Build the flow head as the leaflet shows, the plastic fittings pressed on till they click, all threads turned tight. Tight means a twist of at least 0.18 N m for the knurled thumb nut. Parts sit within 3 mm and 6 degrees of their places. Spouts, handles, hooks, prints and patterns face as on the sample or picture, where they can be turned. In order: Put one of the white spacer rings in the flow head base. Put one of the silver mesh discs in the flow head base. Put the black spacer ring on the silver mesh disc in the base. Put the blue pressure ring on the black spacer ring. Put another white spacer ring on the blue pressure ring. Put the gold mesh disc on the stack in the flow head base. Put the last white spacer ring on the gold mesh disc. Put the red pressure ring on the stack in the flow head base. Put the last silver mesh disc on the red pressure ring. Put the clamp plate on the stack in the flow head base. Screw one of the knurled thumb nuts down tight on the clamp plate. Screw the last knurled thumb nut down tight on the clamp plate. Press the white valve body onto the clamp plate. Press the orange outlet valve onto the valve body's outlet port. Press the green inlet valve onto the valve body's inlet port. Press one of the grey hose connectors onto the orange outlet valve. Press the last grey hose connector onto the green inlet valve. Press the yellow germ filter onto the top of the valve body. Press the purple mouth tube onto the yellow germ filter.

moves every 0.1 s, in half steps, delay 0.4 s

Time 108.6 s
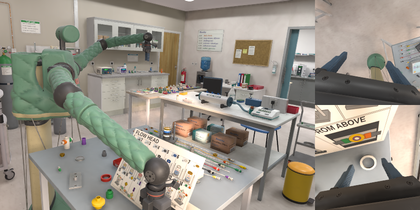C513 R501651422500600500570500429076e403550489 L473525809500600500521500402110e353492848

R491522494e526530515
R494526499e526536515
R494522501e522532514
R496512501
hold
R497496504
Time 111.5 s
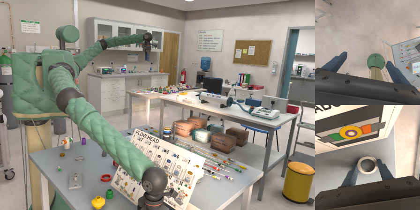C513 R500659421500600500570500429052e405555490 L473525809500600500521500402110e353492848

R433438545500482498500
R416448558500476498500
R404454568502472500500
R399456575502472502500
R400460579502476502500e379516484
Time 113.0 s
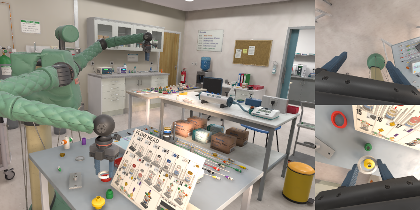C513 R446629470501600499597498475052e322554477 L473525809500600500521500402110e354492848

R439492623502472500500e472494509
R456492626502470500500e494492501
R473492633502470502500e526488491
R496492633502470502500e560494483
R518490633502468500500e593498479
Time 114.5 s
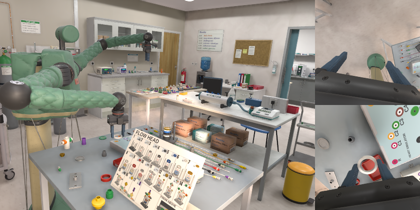C513 R448624564499600500587501550052e355550475 L473525809500600500521500402110e354492848

R586492599500474500500
R586490597500476498500
R586492599500476498500
R586492599500476498500e626488590
R587492599500474498500e620486597
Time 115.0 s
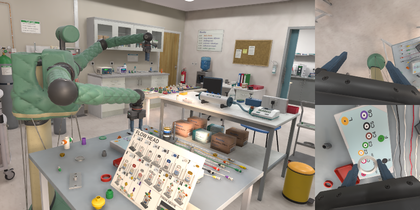C513 R472623591499600500572501569052e398546486 L473525810500600500521500402110e353492848

R586490597500474498500e610490599 Le515498495
R586490597500476498500e601496602
R584492595500476498500e595496605 Le515494497
R576496585500478498500e580506596
R566490573502482498500e567502590
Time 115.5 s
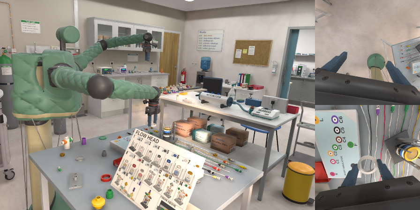C513 R497622617500600500554500584052e431542507 L473526810500600500521500402110e353493848

R551496556502486498500
R532496534500490498500
R517494517500494498500
R506498503500498500500
hold
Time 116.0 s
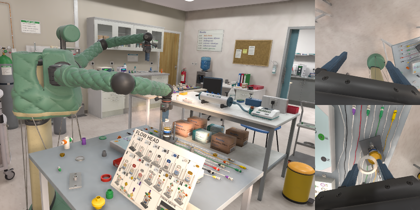C513 R518620641500600500536500593052e453540532 L473526810500600500521500402110e353491848

hold
hold
hold
hold
R499500494
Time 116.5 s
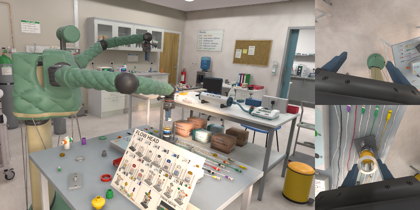C513 R522620645500600500532500595052e457541537 L472526810500600500521500402110e352492848

R499502492
hold
hold
hold
R498514498
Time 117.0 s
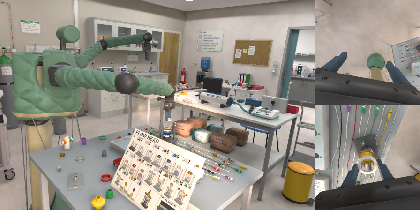C513 R522620644500600500533500595052e457541537 L473526810500600500521500402110e353492848

R498530498
R498538498
R498536498
R498536498
R498536498
R498528498e511514518
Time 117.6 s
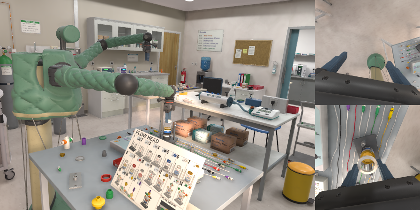C513 R522623644500600500533500595052e457543537 L473526810500600500521500402110e353492848

R498518498
R498508498
hold
hold
R498498498500500500516
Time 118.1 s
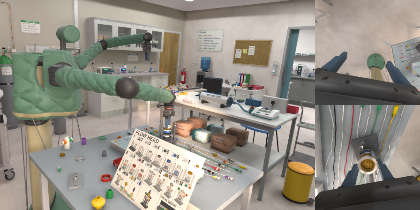C513 R522634644500600500533500595052e458547538 L473526810500600500521500402110e353492848

hold
hold
hold
R496494497
R496482497
R498464498
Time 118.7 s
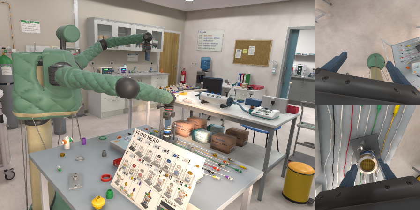C513 R522635644500600500533500595068e458547539 L473526810500600500521500402110e353492848

R498440498500496500500
R493424495500494500509
R472426475500490500500
R447440454500488500500e469476456
R432462437500484500500e456486439
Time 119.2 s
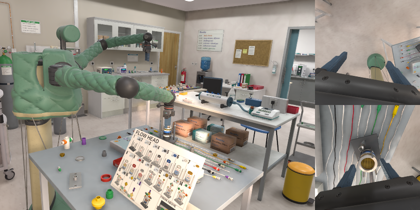C513 R522632644500600500533500595068e458546538 L473526810500600500521500402110e353492848

R424480429500482500500e449498434
R427494434502484500500e452504442
R436500441500486502500
R451498456500490502500
R465500471500494502500
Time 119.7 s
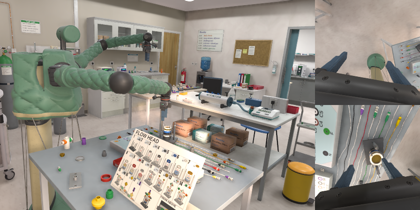C513 R514617638500600500525500597077e450539527 L473526810500600500521500402110e352492848

R482500485
R493498495
R498498500500500500500
hold
hold
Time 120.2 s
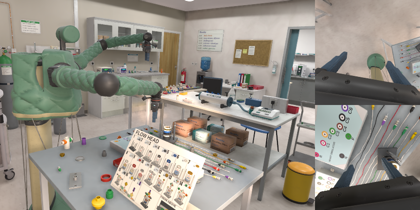C513 R497616623500600500511500599077e437540513 L473525810500600500521500402110e353492848

hold
R496496499
hold
R498496500
hold
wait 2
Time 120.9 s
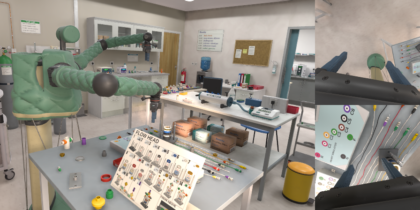C513 R497616622500600500511500599077e436540512 L473526810500600500521500402110e353492848

B501501498
B503506493
B506512486
B510518478
B514525470
B517531463
B520535457
B523541450
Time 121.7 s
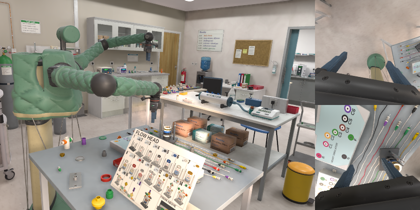C513 R496616620500600500513500599077e434540512 L476525808500600500519500402110e358492850

B526546444
B528548441
B531551436
B532554433
B534557430
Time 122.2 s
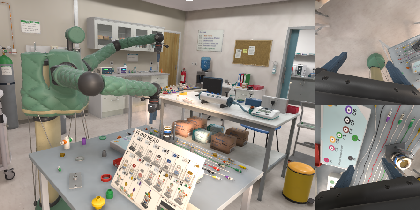C513 R494616613500600500528500596077e416540515 L503525802500600500504500400110e392492860

B535559427
B535559427
B536560426
B535558428
B534557429
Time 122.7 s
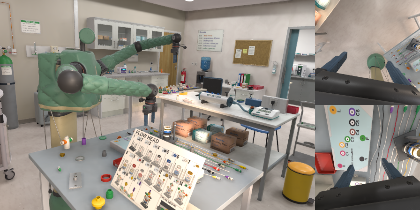C513 R489616601500600500550500586077e390540525 L542525782500600500480500402110e449492866

B532554432
B531552435
B529549439
B527546444
B524541450
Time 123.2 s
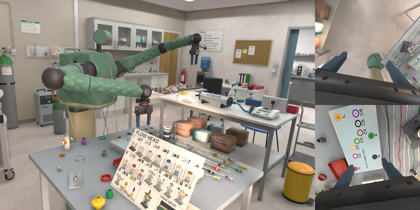C513 R480616590500600500572500570077e363540543 L580526751500600500454500411110e512492856

B520536456
B517531461
B514525469
B510518478
B507513484
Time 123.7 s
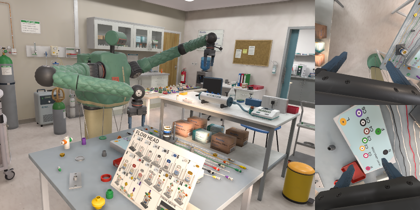C513 R470616583500600500585500552077e346540563 L603526718500600500436500423110e559492835

B504506492
hold
hold
R488502490
R476508477500498500500
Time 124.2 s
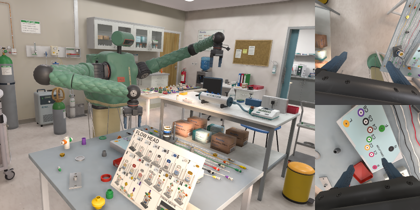C513 R464616580500600500590500543077e338540574 L611526700500600500428500431110e580492822

R461516460500496500500
R449522446500494500500
R433528431500494500500
R423532423500492500500e448514517
R418536414500492500500e452512518
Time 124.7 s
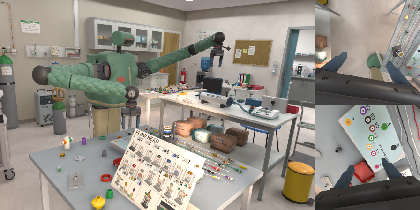C513 R461617578500600500590500543077e336541575 L611525699500600500428500431110e581492821

R421538410498492500500e463508515
R432542406498490500500
R445540400498490500500
R460546395500490500500
R479548392500490500500
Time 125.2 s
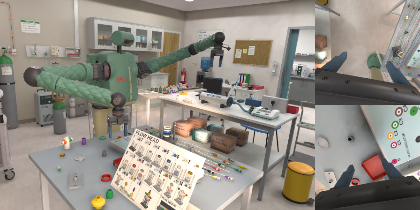C513 R446624561500600501588500548077e321544580 L611525699500600500428500431110e581492821

R503550393498490500500e568512472
R525548399498492500500
R540538418498492500500
R544530435498494500500
R539518454498496500500
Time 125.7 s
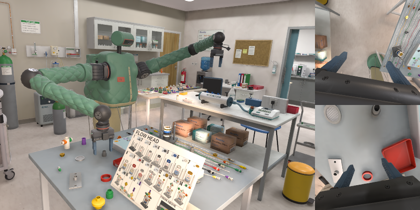C513 R430638531500600501582499557077e319548581 L611525699500600500428500431110e581492821

R527510474498498500500
R514502488
hold
hold
hold
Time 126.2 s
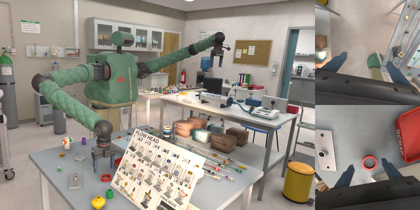C513 R438649509500600501579499562077e337552574 L611526698500600500428500431110e581492821

hold
hold
R501498504
R501496504
hold
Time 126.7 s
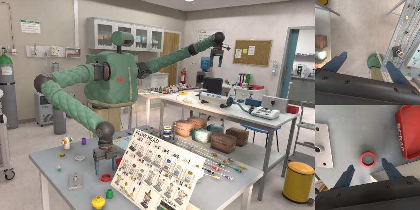C513 R440650507500600500578499562077e339552574 L611525699500600500428500431110e581492821

hold
R500496502
hold
R500502502500500500493
R499514504
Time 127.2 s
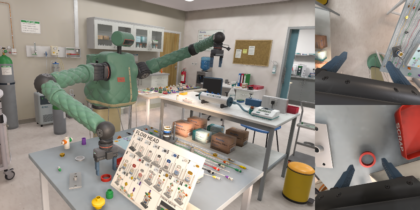C513 R441650507500600500578499562077e339552574 L611525699500600500428500431110e581492821

R499524504
R499528504
R499526504
R500518502
R500508502
hold
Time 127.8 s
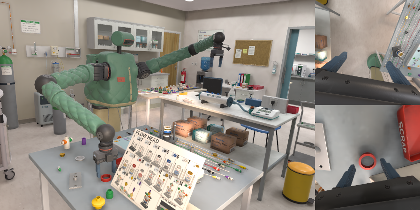C513 R441653507500600500578499562070e340554574 L611525699500600500428500431110e581492821

hold
R500496502498500502478
hold
R500496502500500500500
R498496502500500500492
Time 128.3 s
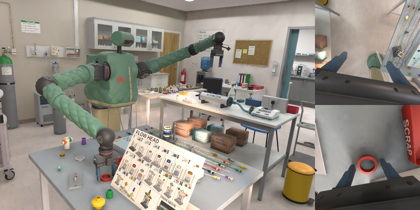C513 R441658508500600500578499562070e341556573 L611525699500600500428500431110e581492821

hold
hold
R500496502500500500504
R500494502
R499480504
R497462506e509486498
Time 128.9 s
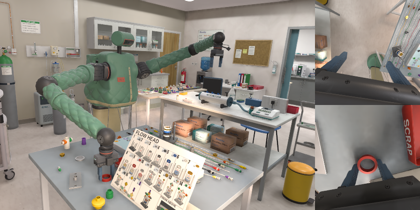C513 R441658508500600500578500562052e342556573 L611525699500600500428500431110e581492821

R490442521500498500500
R482428541500494500500
R465426569500490500500
R457428592500488500500
R462434609502488500500
R479442616502488500500e452484518
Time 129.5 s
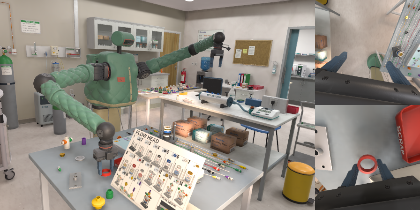C513 R440651509500600500578500563052e338552574 L611526699500600500428500431110e581492821

R507452617502488500500e480488511
R533462618502486500500e504490499
R558472618502486500500e533492486
R570476615502486500500e553494477
R581482611502486500500e573498471
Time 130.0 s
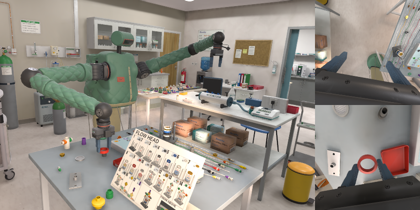C513 R432633534500600499571501570052e318546581 L611525699500600500428500431110e581492821

R586486605502488500500e589494468
R587488601500488500500e600494467
R586488597500488500500e601496472
R589488602500488500500e613496472
R589488600500488500500e616500477
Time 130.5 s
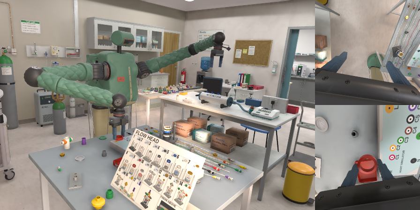C513 R449626566500600500561500580052e323544579 L611526699500600500428500431110e581492821

R588486597500488498500e617496481 Le503492484
R587492599502488498500e623500486
R588486597502490498500
R586492597500490500500
R586488597500488500500e635500505
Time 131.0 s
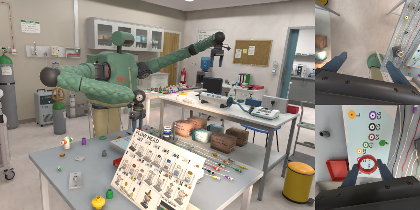C513 R474624593500600499551501586052e349542572 L611526699500600500428500431110e581492821

R586488595500488500500e632498510
R584488595500488498500e631502518
R582490594500488498500e628506523
R572490582500490498500e615506527
R560492570500492498500
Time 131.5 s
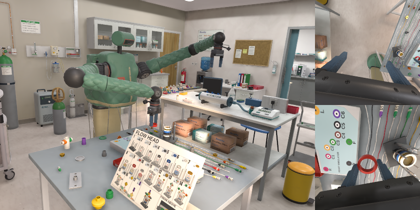C513 R496622617499600500543500590052e382541570 L612526699500600500428500431110e581492821

R543494553
R528494534500496500500
R511494516
hold
hold
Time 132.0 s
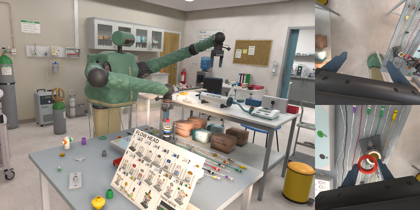C513 R519620641500600500533501594052e412540575 L612526699500600500428500431110e581492821

hold
R498498500
hold
R496498499
R494498497
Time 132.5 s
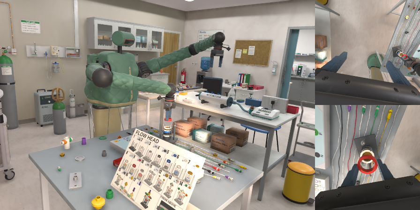C513 R522619644500600500532501595052e418540577 L611526699500600500428500431110e581491821

hold
hold
hold
hold
R498512500
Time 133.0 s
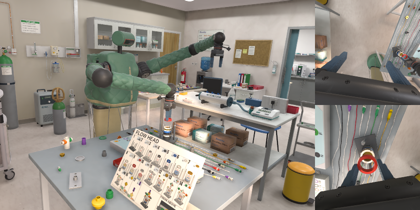C513 R522619644500600500532501595052e418540577 L612526699500600500428500431110e581492821

R498526500
R498534500
R498532500500500498500
R498530502
R498528502
R498522500e511516504
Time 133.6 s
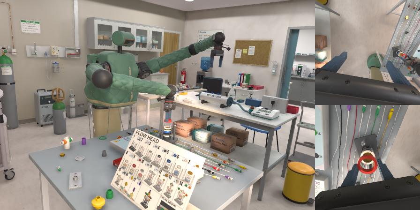C513 R522623644499600500532501595052e418542577 L611526699500600500428500431110e581492821

R496516499e509510504
R496508499
hold
hold
R498498500500500500516
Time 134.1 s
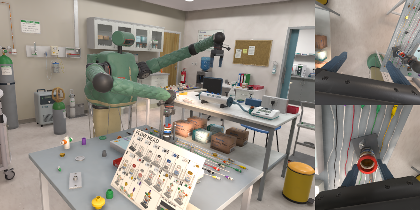C513 R522631644500600500532500595052e419547577 L611526699500600500428500431110e581492821

hold
hold
hold
hold
hold
R496488501
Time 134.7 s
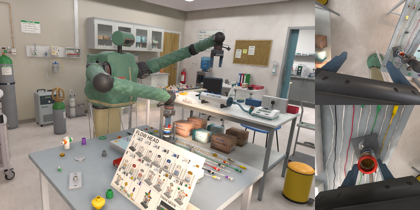C513 R522632644500600500532500595052e419547577 L611526699500600500428500431110e581492821

R496472501
R494448499500502500508
R489424494500504500500
R464428477500506500500
R425460452500508500500e417482475
